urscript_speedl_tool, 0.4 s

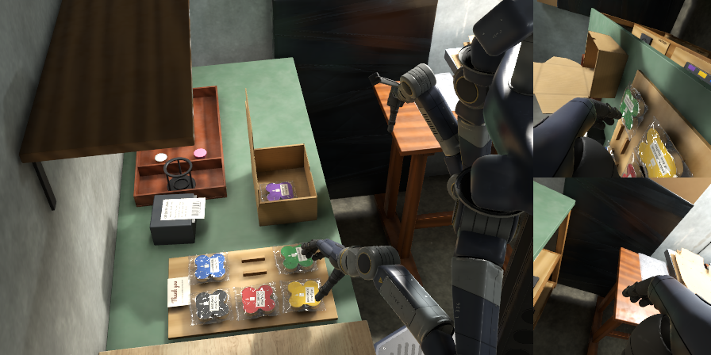R 307 1087 1395, -16 99 4, 17 -2 99, 96, tips 15 -12 123, 21 106 124, 4 106 125, -13 107 122, -28 104 102. L 66 1154 886, -59 81 -3, 5 0 -100, 96, tips 15 12 123, 21 -106 124, 4 -107 126, -13 -107 121, -28 -104 102. Base. Camera 1250, -3 69 73, 100 4 0

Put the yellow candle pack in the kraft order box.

speedl(in_tool([0.000, 0.000, 0.000, 0.00, 0.00, 0.00]), a=5) # right
rq_move(0) # right
set_thumb([0.000, 0.000, 0.000]) # right
set_index([0.000, 0.000, 0.000]) # right
set_middle([0.000, 0.000, 0.000]) # right
set_ring([0.000, 0.000, 0.000]) # right
set_little([0.000, 0.000, 0.000]) # right
speedl(in_tool([0.012, 0.012, 0.051, 0.00, 0.00, 0.00]), a=5) # left
rq_move(0) # left
set_thumb([0.000, 0.000, 0.000]) # left
set_index([0.000, 0.000, 0.000]) # left
set_middle([0.000, 0.000, 0.000]) # left
set_ring([0.000, 0.000, 0.000]) # left
set_little([0.000, 0.000, 0.000]) # left
set_base([0.000, 0.000, 0.000])
